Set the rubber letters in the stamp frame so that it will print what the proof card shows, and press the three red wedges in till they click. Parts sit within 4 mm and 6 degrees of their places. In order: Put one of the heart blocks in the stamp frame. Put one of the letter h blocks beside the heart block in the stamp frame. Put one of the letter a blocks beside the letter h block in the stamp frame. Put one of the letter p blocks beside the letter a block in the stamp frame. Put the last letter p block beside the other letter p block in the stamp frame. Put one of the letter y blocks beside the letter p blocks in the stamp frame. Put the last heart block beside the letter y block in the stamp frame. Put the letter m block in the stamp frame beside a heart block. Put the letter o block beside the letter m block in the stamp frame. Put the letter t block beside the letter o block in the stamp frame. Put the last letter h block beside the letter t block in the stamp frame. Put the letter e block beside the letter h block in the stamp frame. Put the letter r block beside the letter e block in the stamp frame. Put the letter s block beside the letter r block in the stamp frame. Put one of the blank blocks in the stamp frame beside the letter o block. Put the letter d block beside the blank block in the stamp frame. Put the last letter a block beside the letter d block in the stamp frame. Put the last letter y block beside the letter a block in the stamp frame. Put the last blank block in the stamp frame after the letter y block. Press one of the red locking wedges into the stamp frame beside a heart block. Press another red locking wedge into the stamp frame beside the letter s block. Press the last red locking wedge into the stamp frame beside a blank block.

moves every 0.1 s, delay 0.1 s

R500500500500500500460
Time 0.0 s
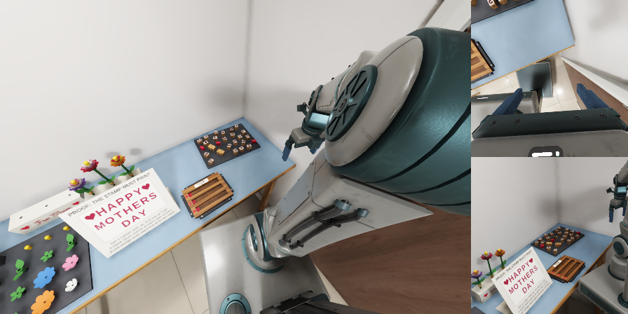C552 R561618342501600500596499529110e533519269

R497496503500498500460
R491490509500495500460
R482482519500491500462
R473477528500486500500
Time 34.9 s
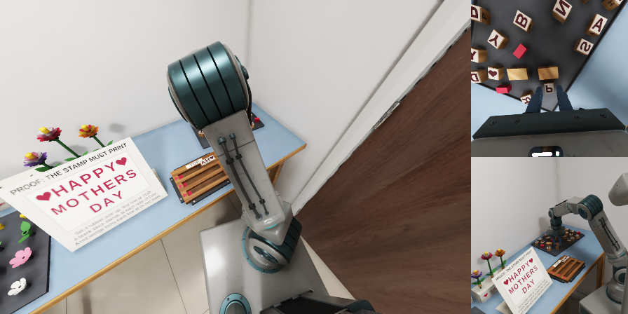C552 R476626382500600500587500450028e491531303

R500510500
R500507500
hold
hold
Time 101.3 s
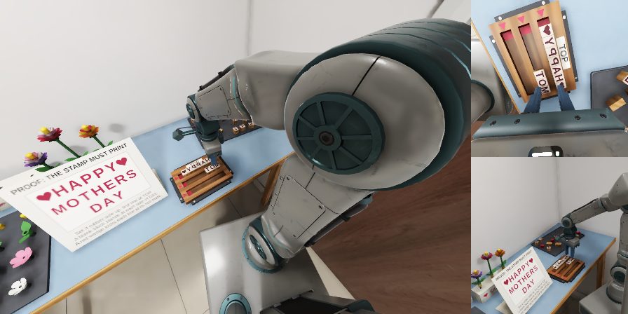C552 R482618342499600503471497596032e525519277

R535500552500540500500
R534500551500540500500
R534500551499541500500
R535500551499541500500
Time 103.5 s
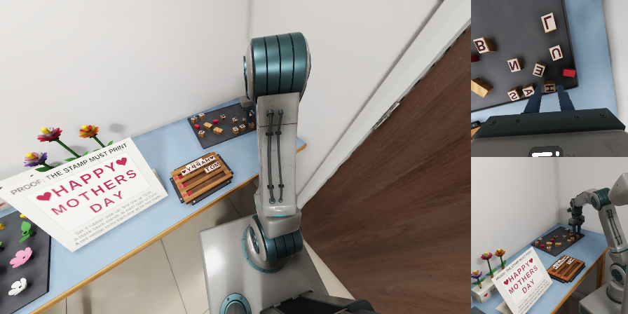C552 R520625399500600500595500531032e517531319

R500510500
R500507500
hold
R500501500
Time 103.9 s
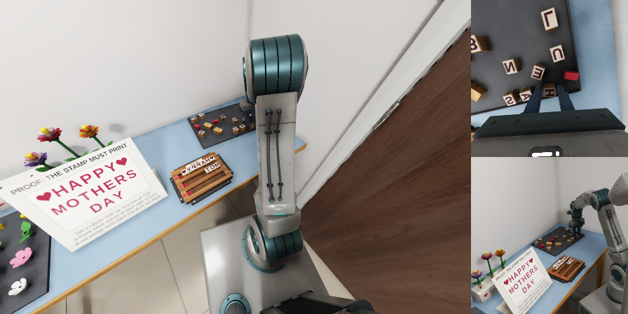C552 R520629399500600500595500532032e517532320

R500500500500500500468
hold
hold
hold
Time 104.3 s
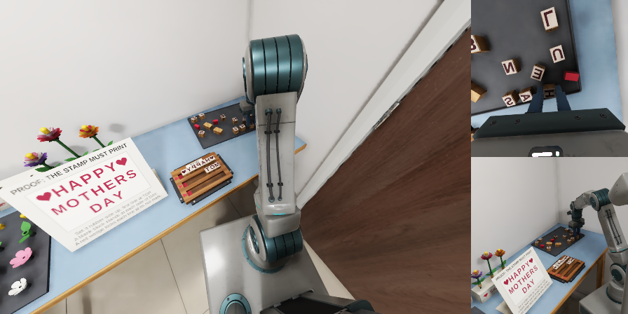C552 R520629399500600500595500532023e517532320

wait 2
R500494500
R500487500
R500479499
R500476498500499500500
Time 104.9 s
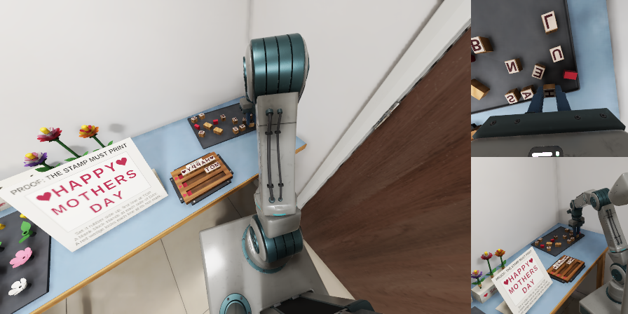C552 R520624399500600500595500532023e517531318

R496476493500495500500
R490481486500490500500
R481490473500481500500
R474496463500472500500
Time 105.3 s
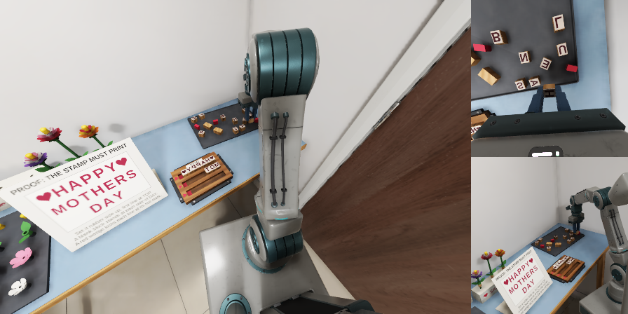C552 R516617393500600500590500545023e518527311

R467499454500465500500
R464499449500462500500
R462500446499461500500
R462500445499460500500
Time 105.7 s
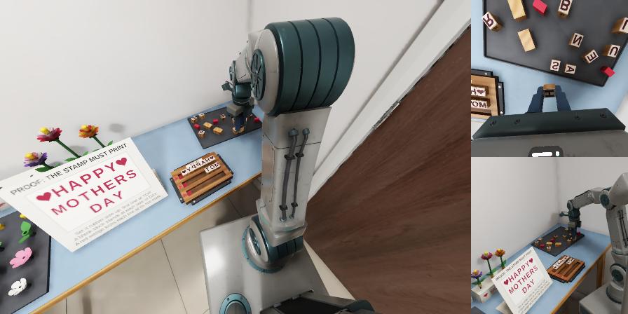C552 R502616374500600501556499583023e520521295

R461500446499460500500
R462499446500460500500
R462500446500460500500
R462500446500460500500
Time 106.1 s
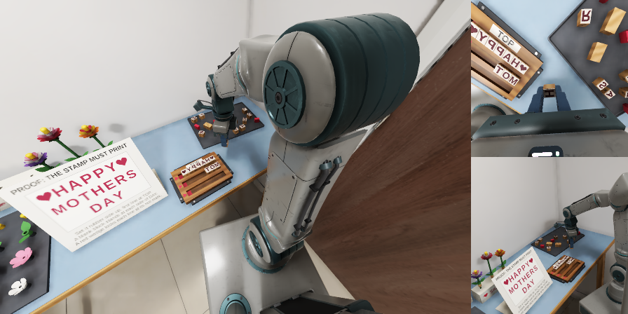C552 R487616352500600501503499600023e523519281

R463500447499461500500
R466500450499463501500
R472502460499470501500
R479504471499478500500
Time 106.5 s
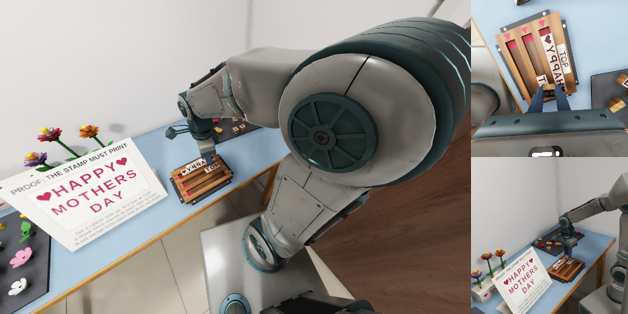C552 R473617332500600501454499589023e525519273

R488508484499488500500
R494513492500494500500
R498514497
R499513499
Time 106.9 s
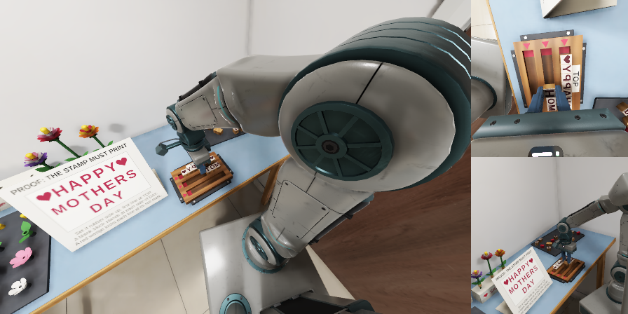C552 R470621327500600500443500582023e524519274

R500509500
R501505501
R500502501
hold
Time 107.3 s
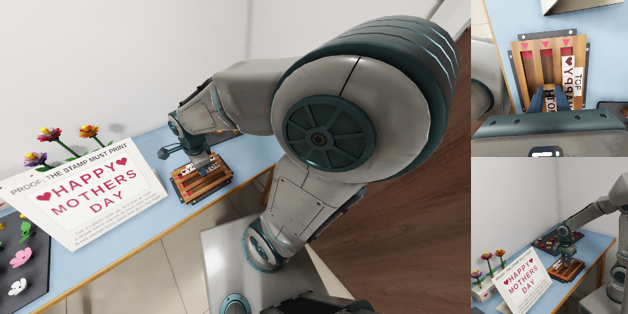C552 R470624328500600500443500582023e523519275

hold
hold
R500502500
R501505501
R501507501
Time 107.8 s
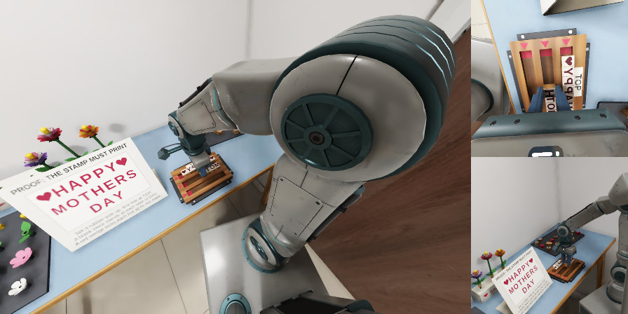C552 R470625328500600500443500582023e523519276

R501508501
R501508500
R501507501
R501504501
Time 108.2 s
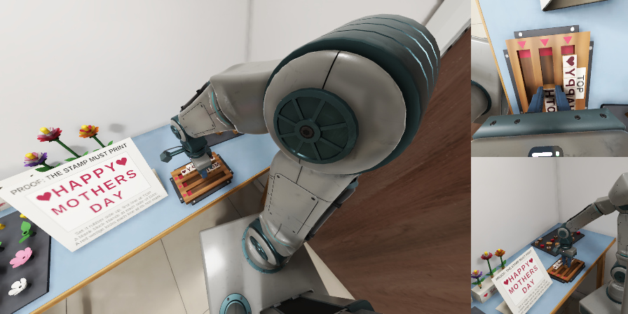C552 R470628328500600500443500582023e522519277

hold
hold
R500500500
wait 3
R500500500500500500510
R500500500500500500509
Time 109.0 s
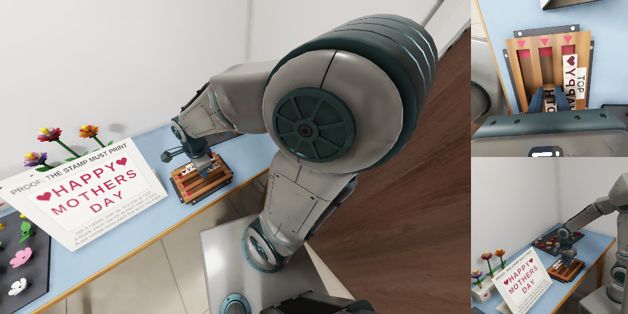C552 R470628328500600500443500582023e522519277

hold
hold
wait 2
R500494500
R501488502
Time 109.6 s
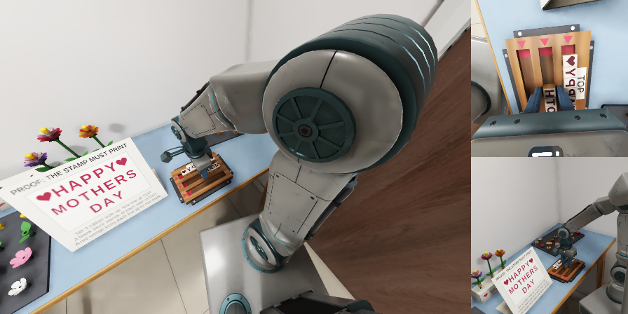C552 R470627328500600500443500582032e522519277

R504480508500502501500
R509477516500504500500
R516481529500508500500
R522489541500511500500
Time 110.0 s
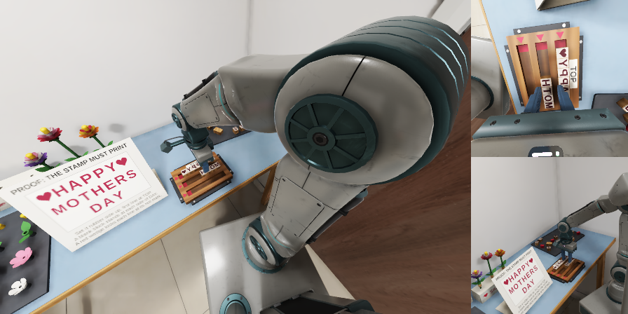C552 R473619334500600501448499585032e524519275

R527496551500514500500
R530499557500516500500
R532500560500516500500
R532500560500516500500
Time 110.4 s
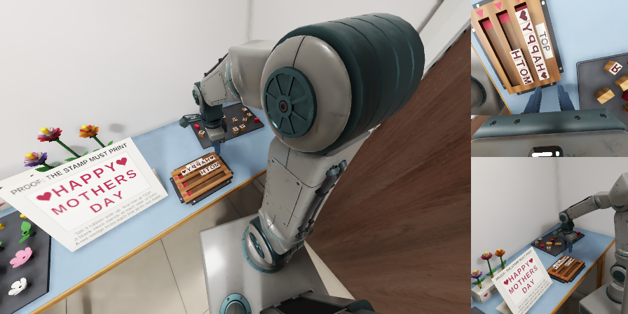C552 R485618356499600500467500594032e520520286

R532500559500516500500
R532500560500517500500
R532501560501517499500
R532501559501516499500
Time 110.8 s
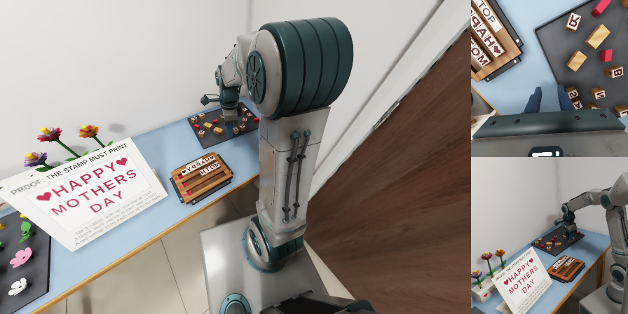C552 R498618380500600499490500599032e517524302

R531500558501515500500
R530500555500515500500
R524504545500512500500
R517507533501509500500
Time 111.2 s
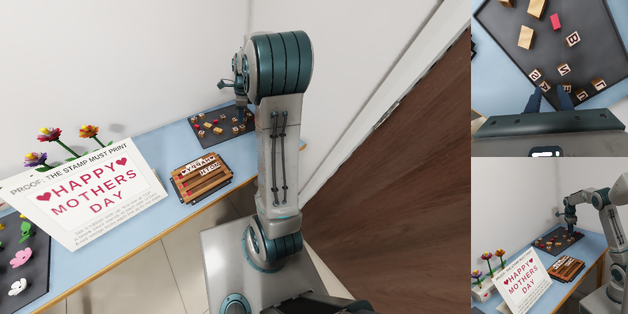C552 R510618402500600499510501600032e517531319

R510509519501505500500
R505509509501503500500
R501507503
R500504500
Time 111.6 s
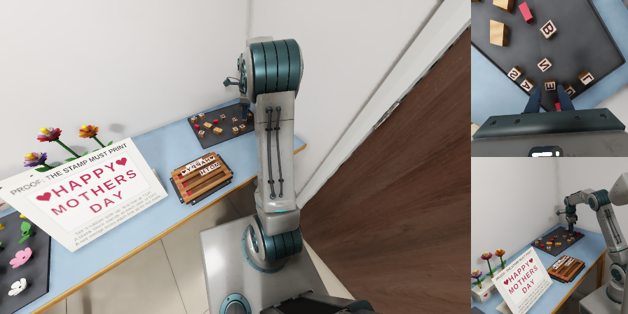C552 R513622407500600500515500599032e517534324

hold
hold
R499500500
hold
hold
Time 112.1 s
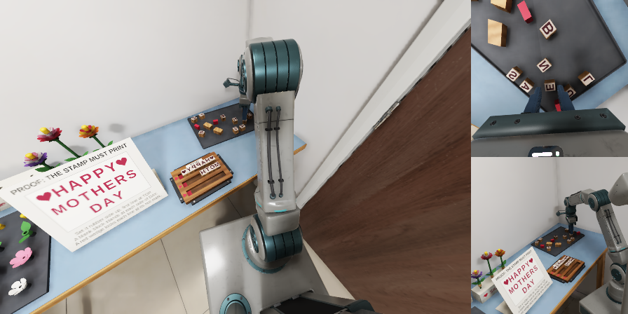C552 R512622407500600500515500599032e517534324

R500505500500498500500
R499511501500497500500
R499514501
R500513501
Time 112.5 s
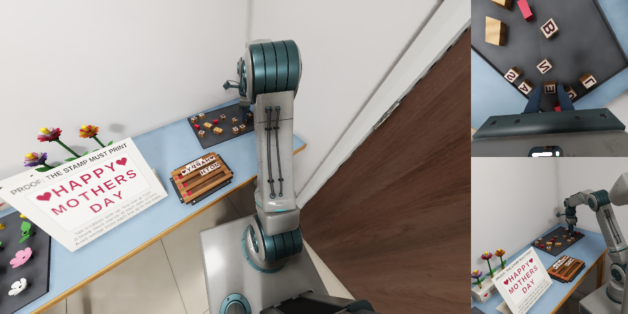C552 R512626407500600500512500599032e517535325

R500509500
R500506500
hold
hold
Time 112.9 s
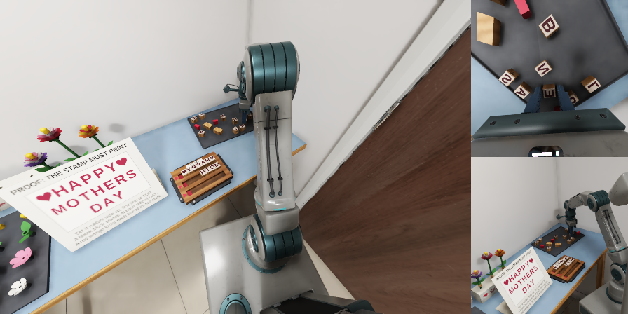C552 R512629407500600500512500599032e516536326

R500501500500500500468
hold
hold
hold
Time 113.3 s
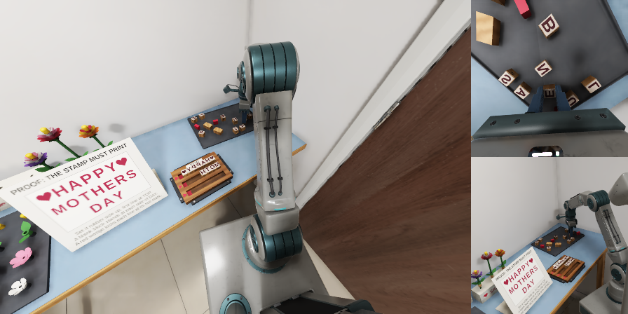C552 R512629407500600500512500599023e516536326

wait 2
R500494500
R500487500
R500478500
R500475499500499500500
R496476492500498500500
